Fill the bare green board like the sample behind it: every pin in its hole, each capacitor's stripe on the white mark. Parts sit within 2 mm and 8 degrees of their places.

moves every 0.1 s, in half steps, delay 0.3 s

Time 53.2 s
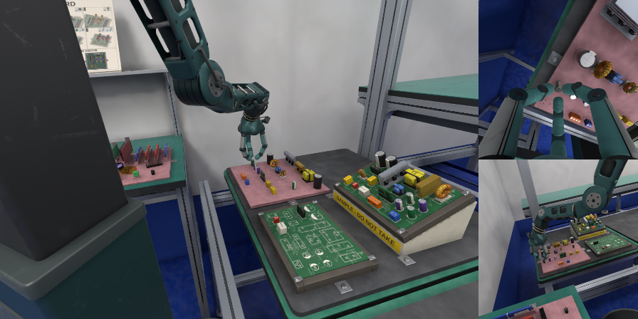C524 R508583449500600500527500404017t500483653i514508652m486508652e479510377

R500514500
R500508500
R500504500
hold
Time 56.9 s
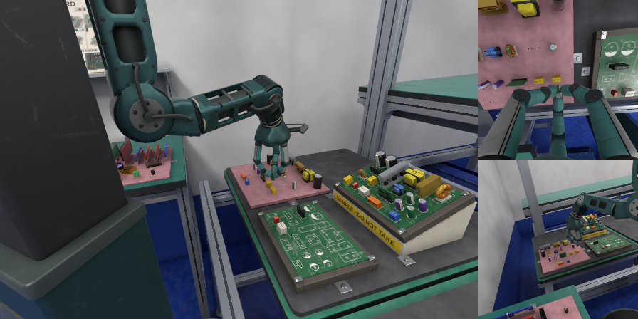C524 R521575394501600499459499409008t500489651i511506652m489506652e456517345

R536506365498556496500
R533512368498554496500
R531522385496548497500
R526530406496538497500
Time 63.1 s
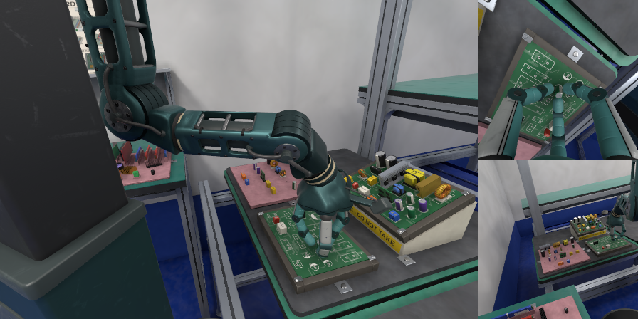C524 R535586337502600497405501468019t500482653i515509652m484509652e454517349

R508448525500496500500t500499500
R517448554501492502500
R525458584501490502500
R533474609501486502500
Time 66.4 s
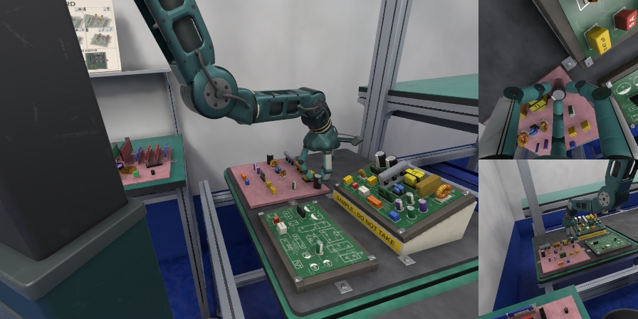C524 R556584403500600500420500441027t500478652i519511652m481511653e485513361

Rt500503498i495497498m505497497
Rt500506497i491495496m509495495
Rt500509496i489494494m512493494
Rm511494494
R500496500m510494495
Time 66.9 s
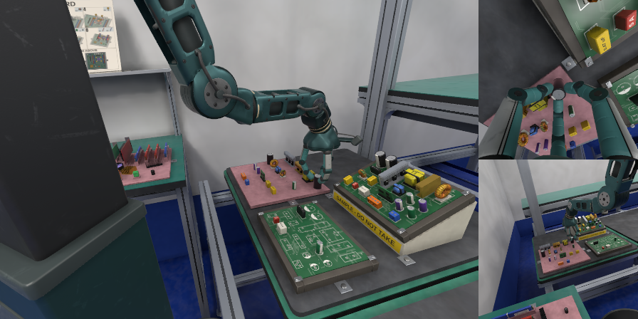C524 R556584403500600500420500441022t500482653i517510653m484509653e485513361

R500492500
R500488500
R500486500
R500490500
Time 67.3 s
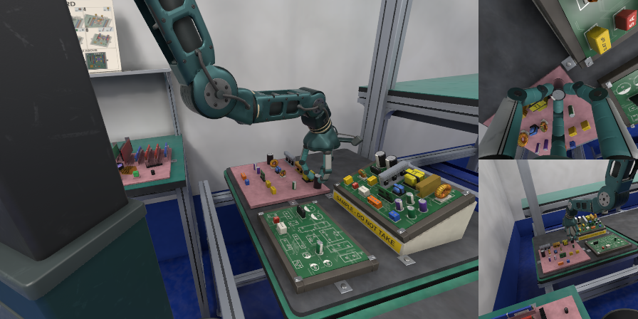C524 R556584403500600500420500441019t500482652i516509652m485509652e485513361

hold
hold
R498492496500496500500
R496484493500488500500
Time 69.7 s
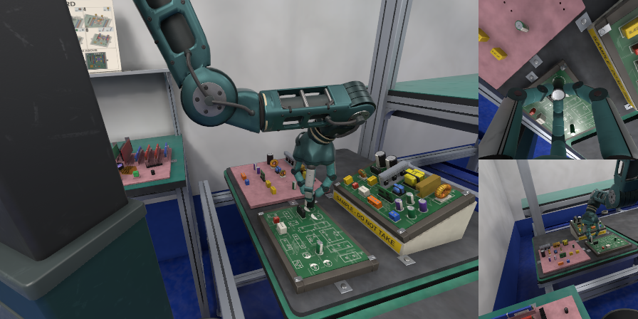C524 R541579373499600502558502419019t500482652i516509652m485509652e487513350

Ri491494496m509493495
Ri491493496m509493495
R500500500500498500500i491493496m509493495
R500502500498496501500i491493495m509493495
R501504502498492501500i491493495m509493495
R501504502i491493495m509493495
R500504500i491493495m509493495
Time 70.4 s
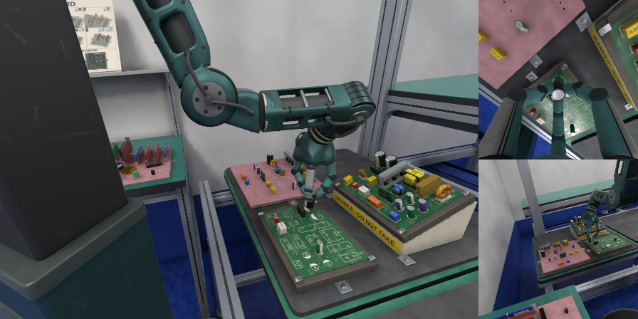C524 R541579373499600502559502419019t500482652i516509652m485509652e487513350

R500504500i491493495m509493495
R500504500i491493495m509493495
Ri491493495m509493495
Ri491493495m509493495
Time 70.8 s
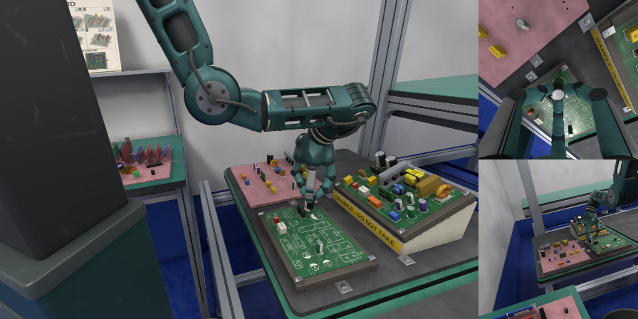C524 R541580373498600501561502421019t500482652i516509652m485509652e488513351

R500500500i491493495m509493495
Rt500509496i491493495m509493495
Ri491493495m509493495
R500502500i491493495m509493495
Ri491493495m509493495
R500502500i491493495m509493495
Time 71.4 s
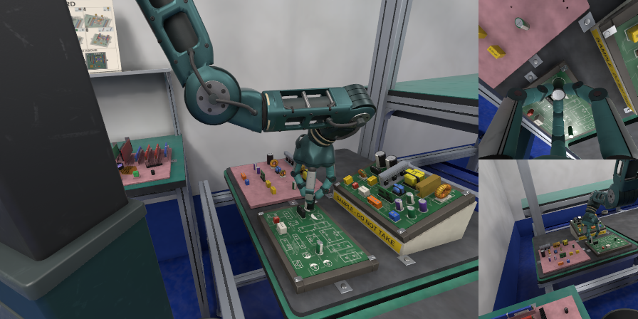C524 R541581373498600501561502421019t500482652i516509652m485509652e488513351

Ri492493495m509493495
Ri492493495m509493495
Ri492493495m509493495
Ri491493495m509493495
Ri491493495m509493495
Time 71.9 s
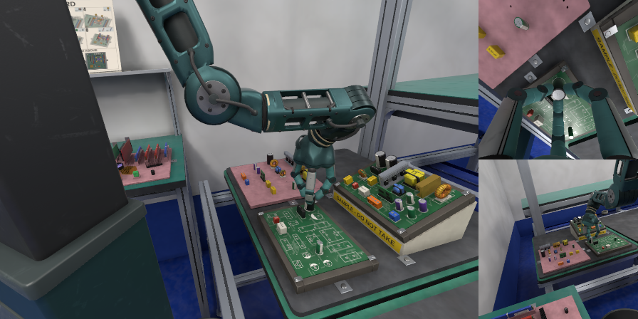C524 R541581373498600501561502421019t500482652i516509652m485509652e488513351

R500502500t500506497i494494497m506495497
Rt500502499i498498499m502498499
Rt500499500i501500500m499500500
Rt500499500i501501500m499501500
Rt500498500i502501500m499501500
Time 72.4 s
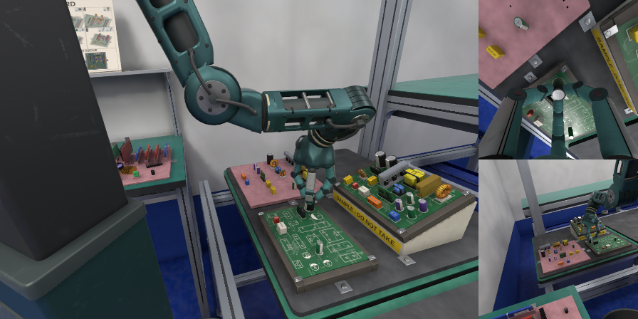C524 R541582373498600501561502421020t500482652i516509652m485509652e488513351

Rt500498500i502501500m498501500
Rt500496500i503502500m497502500
Ri502501500m497502500
hold
Rt500499500m498501500
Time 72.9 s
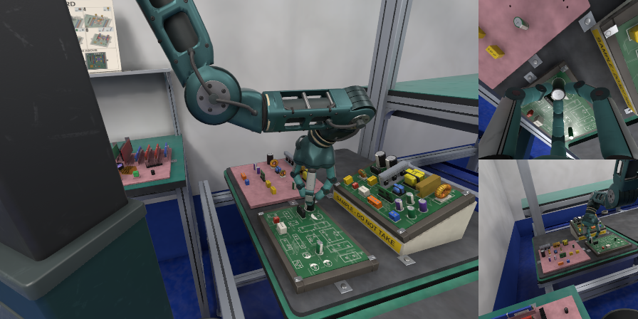C524 R541581373498600501561502421025t500480652i518511652m483510652e488513351

Ri501500500
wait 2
R500494500
R498484501
R497470511
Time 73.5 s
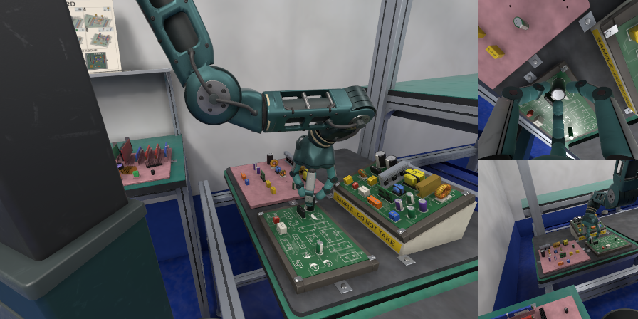C524 R541581373498600501561502421031t500476652i521512652m479512652e488513351

R495458525500502500500
R490464555499506498500t500504498i496498498m505497498
R482476583500508500500t500501500i499500500m501499500
R477488609500510500500t500503499i497498499m504498499
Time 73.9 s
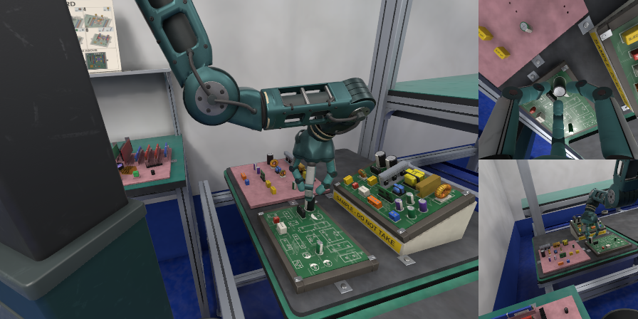C524 R541577375499600501561502421032t500476652i521512652m479512652e487513351

R476496625500512500500t500505499i494497498m506497498
R475500630500514500500t500499501i501501501m499501501
R475500630500514500500m497502501
R475500630502512499500
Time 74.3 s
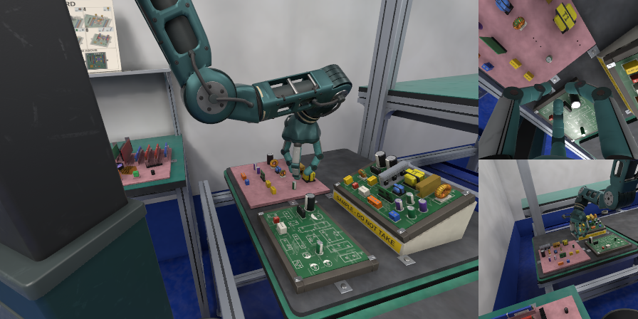C524 R537572393499600500556501417026t500479652i518511651m482510652e485513355

R476500632502512499500
R475504630502514499500t500499500
R475510626501512497500
R479522608501510497500
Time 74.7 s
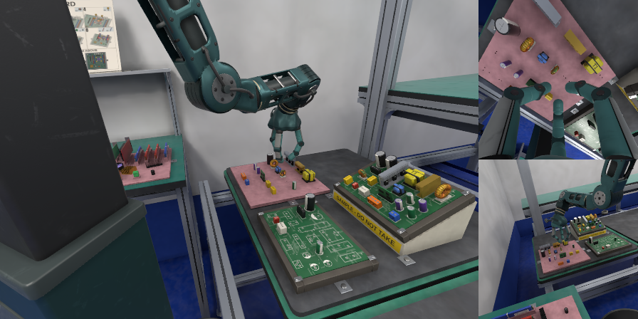C524 R531572421499600499548500412029t500478653i520511652m481511652e487511366

R485530584502508499500
R491526552502506499500
R498516526
R502510508
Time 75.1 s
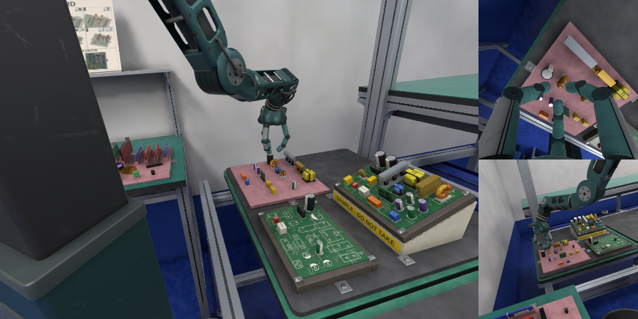C524 R526576446500600499540499408030t500477653i520511652m480511652e490505380

R501508502
hold
hold
hold
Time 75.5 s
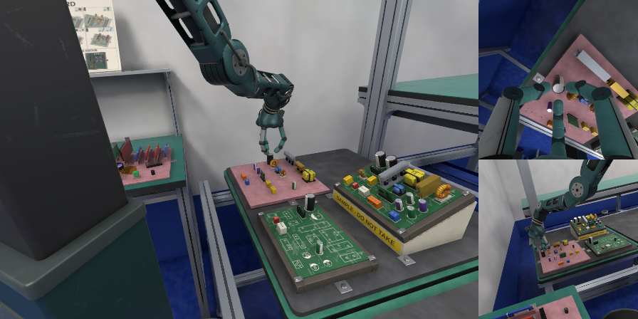C524 R525579452500600499539499408030t500477653i520511652m480511652e492501387

hold
hold
R500504500
R500510500
R501516502
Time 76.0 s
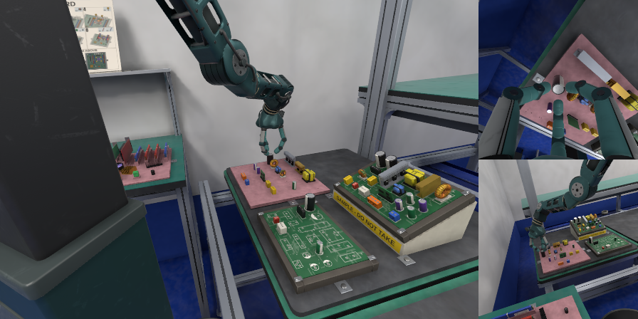C524 R525580451500600500539500408030t500477653i520511652m480511652e492501387

R500520500
R500516500
R500508500
R500504500
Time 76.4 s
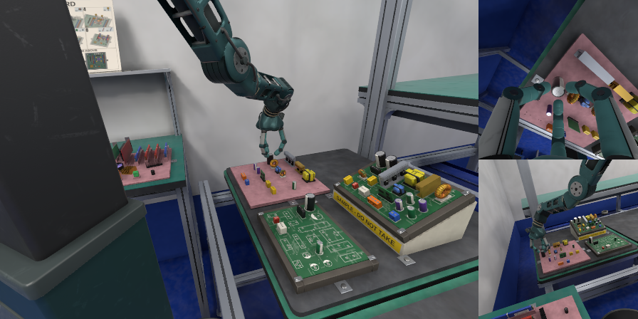C524 R525582451500600499539500408030t500477653i520511652m480511652e493500388

R500502500
hold
Rt500503500i498499500m502499500
Rt500505500i496498500m504498500
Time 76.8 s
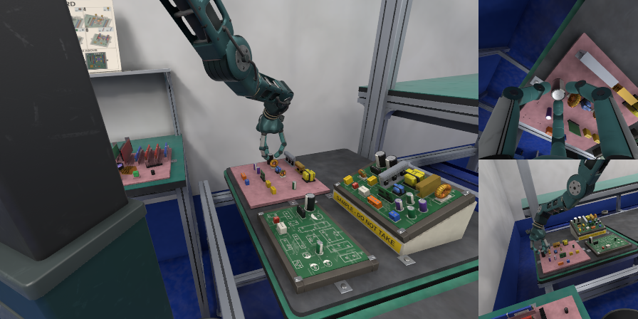C524 R525584452500600500539500408030t500477653i520511652m480511652e494499389

Rt500505500
Rt500505500i496497500m504498500
Rt500503500i496497500m504498500
Rt500503499i497498499m503498499
Rt500506497i493496496m507496496
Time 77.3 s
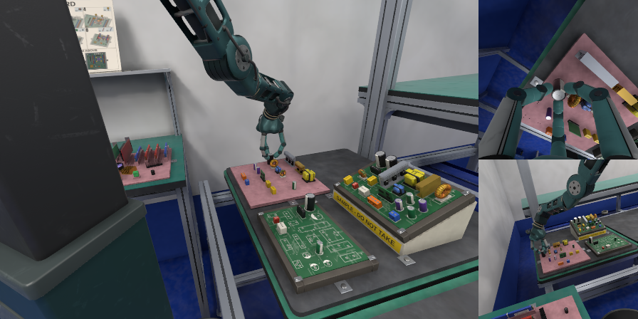C524 R525584452500600500539500408023t500481653i517510653m483510653e494499389

Rt500509495i489494493m511494493
R500500500
R500496500m510494495
R500490500
R500486500
R500486500
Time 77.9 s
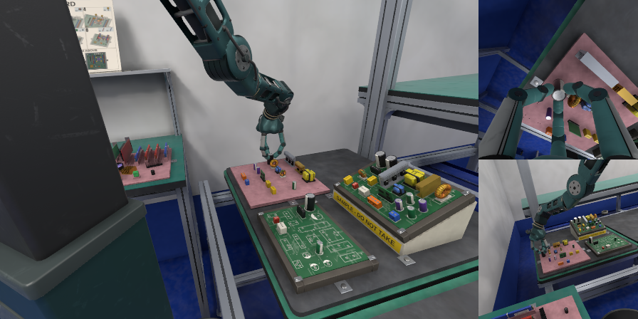C524 R525584452500600500539500408019t500483652i516509652m484509652e494499389

R500490500
hold
hold
hold
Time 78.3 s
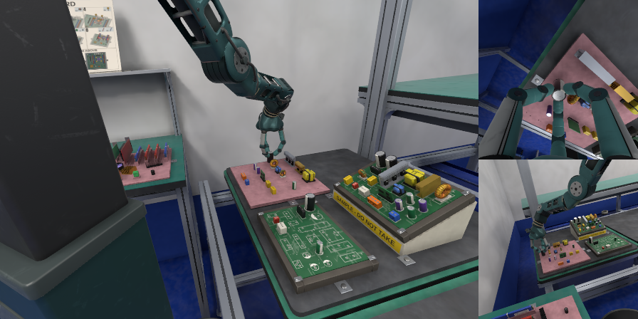C524 R525582451500600500539500408019t500483652i516509652m484509652e493500388

R500494500
R500484500
R500464496500496500500
R502444490502488499500
R507430470504470498500
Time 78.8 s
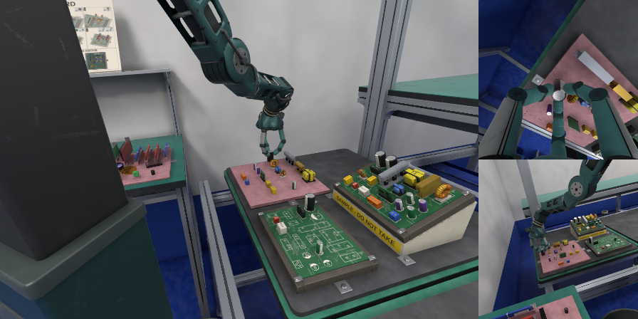C524 R525581452500600500539500408019t500483652i516509652m484509652e493500387

R509430448506450495500
R515444425514426479500
R515462411523414466500
R511482420521424462500
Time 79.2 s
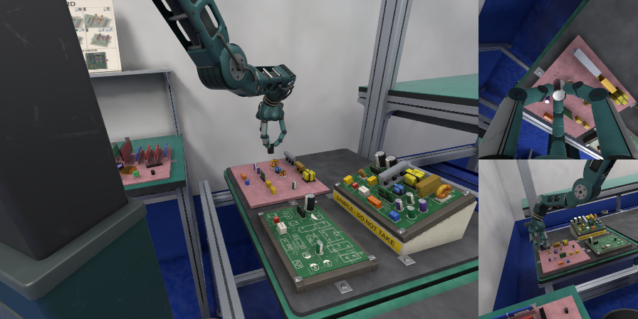C524 R526570449501600501548501412019t500483652i516509652m484509652e491503383

R508494437515440463500
R507502449510448463500
R509504448507450461500
R512504431497438450500
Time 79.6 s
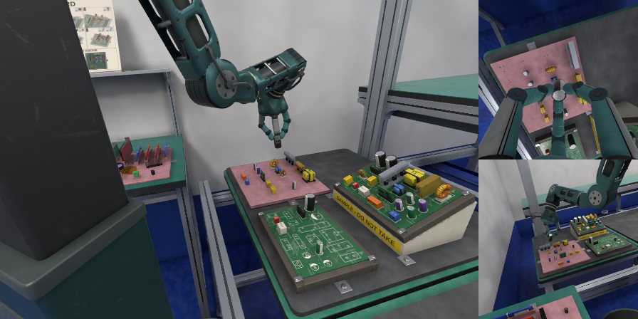C524 R529561433517597520586495450019t500483652i516509652m484509652e485511369

R516502413482424439500
R518500403467418440500
R518500403454420445500
R519502405442422453500
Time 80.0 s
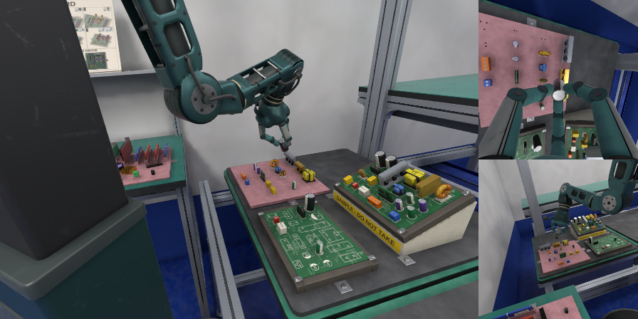C524 R532561421535587535594468487019t500483652i516509652m484509652e476515359

R519502405434422460500
R521500406430422469500
R521500410431422479500
R520502425441434499500
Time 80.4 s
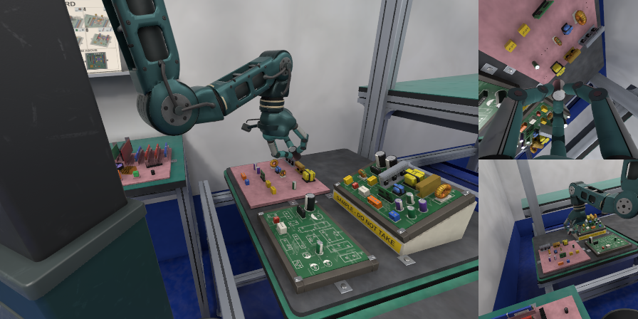C524 R536561400547581535562441552019t500483652i516509652m484509652e467517352

R515508443453446518500
R517510455461454525500
R517516458463454528500
R516534452467448537500
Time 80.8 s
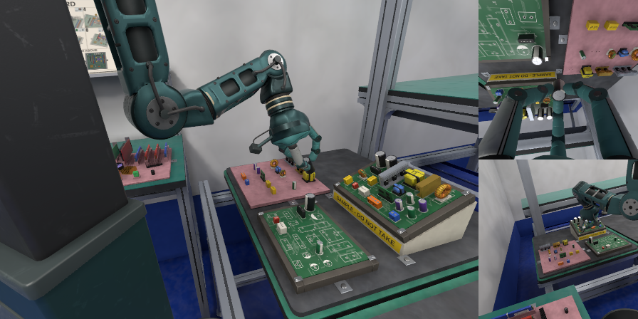C524 R539561381543588521513471595019t500483652i516509652m484509652e463517349

R516552449472446546500
R510560463483462533500
R504556482494480514500
R499540494499492503500
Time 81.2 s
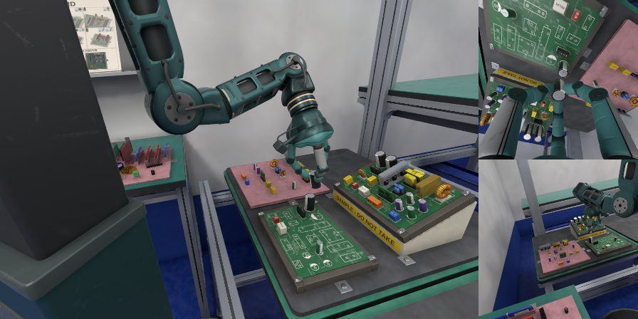C524 R542566370516598507481496598019t500483652i516509652m484509652e471516353

R499522498
R498512501
R498508501
hold
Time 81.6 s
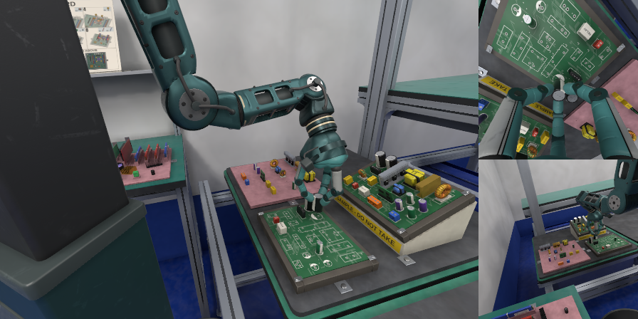C524 R543577365500600501463499593019t500483652i516509652m484509652e476516355

hold
hold
hold
R500500500
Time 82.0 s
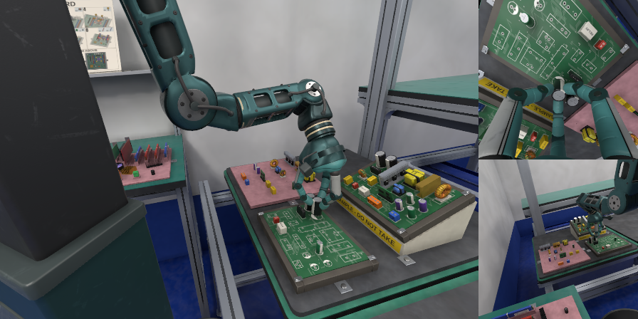C524 R543579365500600501463499593019t500483652i516509652m484509652e476516354

hold
hold
R500500500498498501500
R500502500498496501500i489494495m511495495
R500504500i489494495m511495495
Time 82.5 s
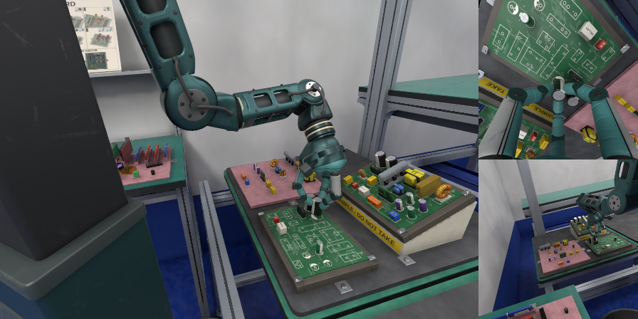C524 R543579365500600501463499593019t500483652i516509652m484509652e476516354

R500506500i489494495m511495495
R500506500m511496495
Rm511496495
R500502500m511496495
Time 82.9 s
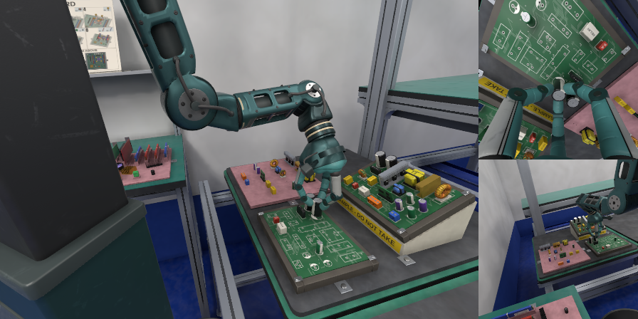C524 R543580365500600500461500592019t500483652i516509652m484509652e476516355

Rm511496495
Rm511496495
Rm511496495
Rm511496495
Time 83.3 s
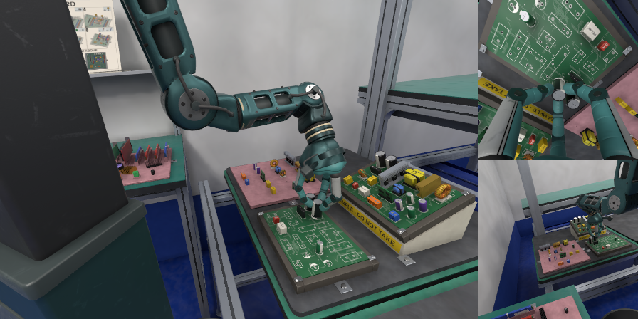C524 R543581365500600500461500592019t500483652i516509652m484509652e476516355

R500502500m511496496
Rm511496496
Rm511496495
Rm511496495
R500500500m511496495
Rm511496495
Rm511496495
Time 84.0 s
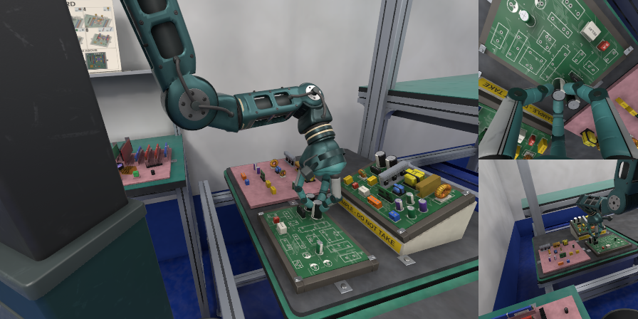C524 R543581365500600500461500592019t500483652i516509652m484509652e476515355

Rm511496495
Rm511496495
R500498500m511496495
Rm511496495
Rt500507497m511496495
Rm511496495
Rm511496495
R500496500m511496495
R500494500m511496495
R501496502497500504500m511496495
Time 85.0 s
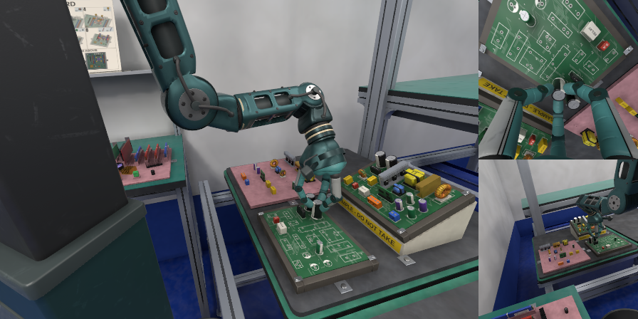C524 R543581365500600500461500592019t500483652i516509652m485509652e476515355

R502500504496500505500m511496495
R505502504494500505500m511496495
R505502504494500505500m511496495
R504502503m511496495
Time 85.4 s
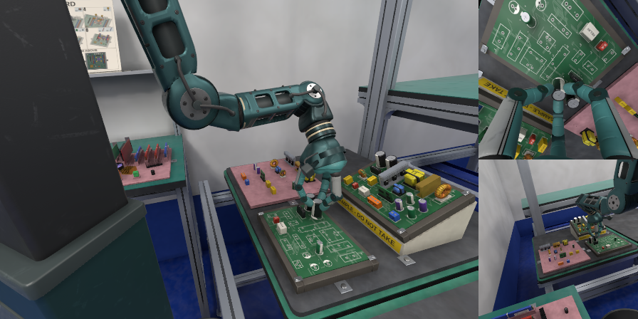C524 R543580365498600499461500592019t500483652i516509652m485509652e477515355

R500504500m511496495
R499506498m511496495
Rm511496495
R500502500m511496495
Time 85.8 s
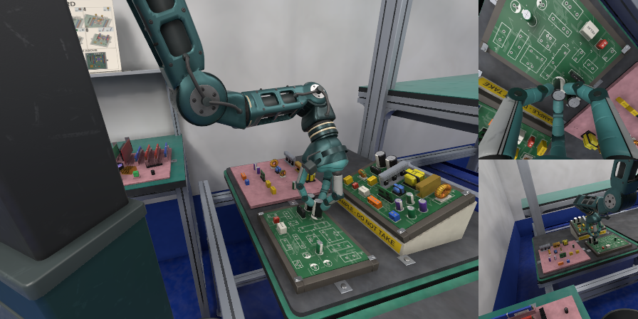C524 R544581365495600496461502592019t500483652i516509652m485509652e480514357

Rm511496495
Rm511496495
Rm511496495
Rm511496495
Rm511496495
Rm511496495
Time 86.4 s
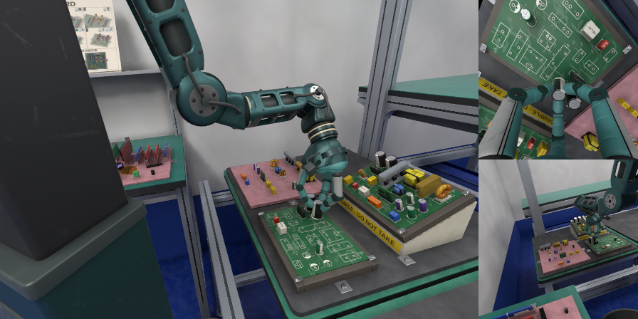C524 R544582365496600496461502592019t500483652i516509652m485509652e480514357

Rm511496495
Rm511496495
Rm511496495
Rm511496495
R500500500m511496495
R500496500m511496495
R501494502m511496495
R501496502496500500500m511496495
R502500504494500501500m511496495
R501504502494500501500m511496495
R503504501m511496494
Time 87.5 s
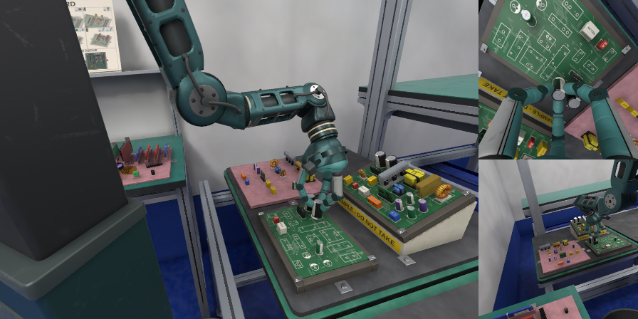C524 R544581365495600496461502592019t500483652i516509652m485509652e480515357

R502504499m511496494
R500504500m511497495
Rm511497495
R501504502m511497495
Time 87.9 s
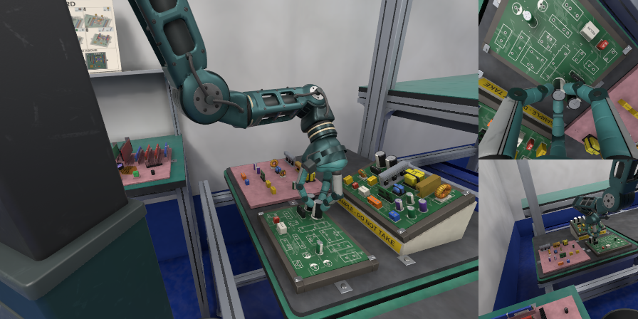C524 R544581366495600492461506592019t500483652i516509652m485509652e481514358

Rm511497495
Rm511497496
Rm511497496
Rm511497496
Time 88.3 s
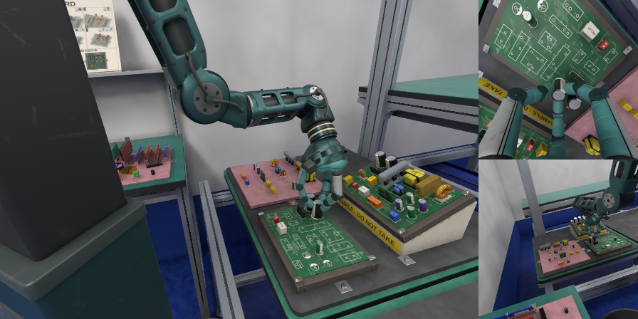C524 R544582365495600492461506592019t500483652i516509652m485509651e482514358

Rm511497495
Rm511497495
Rm511497495
Rm510497495
Rm510497495
R500502500m510497496
R500502500504500498500m510497496
R499500498507500496500i489493494m511497496
R496500497507500496500m511497496
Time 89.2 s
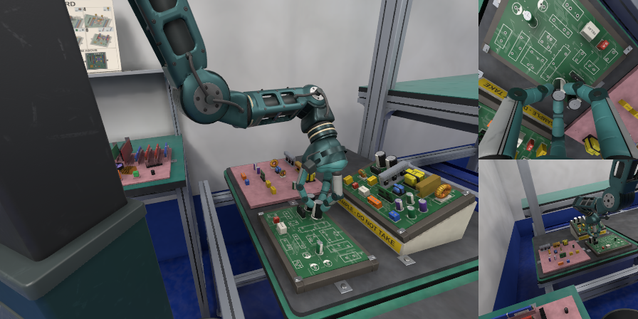C524 R544582365495600492461506592019t500483652i516509652m485509651e482514358

R496500497507500496500m511497495
R496500497507500496500m511497495
R498498496507500496500m511497495
Rm511497495
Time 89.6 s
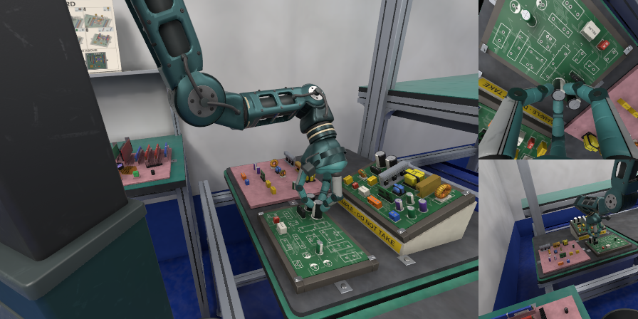C524 R543582365497600496461503592019t500483652i516509652m484509652e479515357

Rm511497495
R498500501m511497495
Rm511497495
Rm511497495
